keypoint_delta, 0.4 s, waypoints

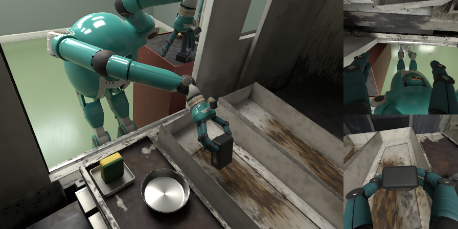R 231 532 514, 56 46 -69, -78 0 -63, 64, tips 0 -42 146, 12 39 147, -12 39 147. L 73 386 879, -7 99 9, -78 0 -63, 126, tips 0 75 145, 12 -74 147, -12 -74 147. Camera 1567, 8 64 76, 99 -12 0

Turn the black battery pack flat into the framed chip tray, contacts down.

R508559487493485487517485505t500524496i500481497m500481497 L500500501499499499499500499
